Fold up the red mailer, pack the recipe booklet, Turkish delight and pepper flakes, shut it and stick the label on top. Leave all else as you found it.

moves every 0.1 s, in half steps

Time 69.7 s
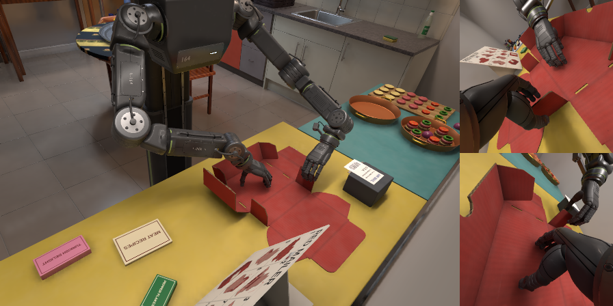C537 R539674439502600500597498523070t513498604i518581605m503581605r489582603l476582589e448609415 L586661441498599488571510570037t513485604i518436606m504435605r490435602l476433592e576608526

hold
hold
Rt499499500m499507501l500501500
Rt500510501i500495501m500498501l500499500 L500500500
Rt501524500i500488501m500491500 Lt500496500i500506500m500505500r500505500l500505500
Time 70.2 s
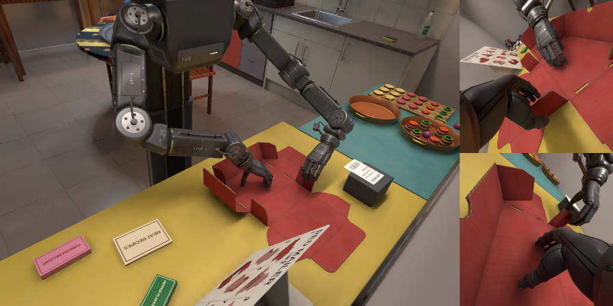C537 R540674439501600500597499523072t513498605i518580606m503584605r489582603l476582589e448609415 L586662441498599488571510570037t513485604i518436606m504435605r490435602l476433592e576608526

Rt502539496i499480500m500487500
Rt502541495i499480500m500486500l500502499 Lt500496500i500506500m500505500r500505500
Rt502536496i500483500 Lt500496500i500506500m500505500r500505500l501505500
Rt502522497i500492500m500498500 Li500506500m500505500r500505500l501505500
Rt501505499i500499500m500504500 Lt500497500i500506500m500505500r500505500l500505500
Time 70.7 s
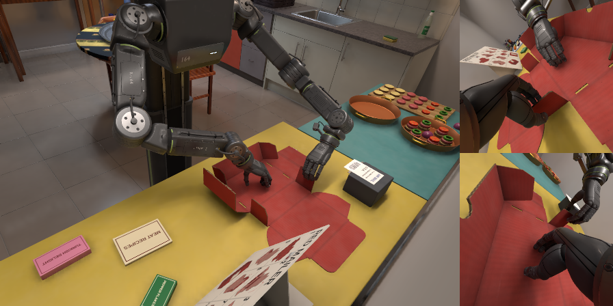C537 R539673439500600500597500523039t513519605i517570606m503571605r489582603l477579590e448609415 L586661441498599488571510570023t513480604i518445606m504443605r490443602l477441592e576608526

Rt500494500i500503500m500506500 Lt500496500i500507500m500505500r500505500l500505500
Rt500489501i500506500m500506500 Li500506500m500505500r500505500l500505500
Rt500486501i500507500 Lt499496500i500507500m500505500r500505500l500505500
Rt500485501i501509500m500503501 Lt499496500i500507499m500506499r500505500l500505500
Rt500483501i501510500 Lt500496500i500506499m500506500r500505500l500505500
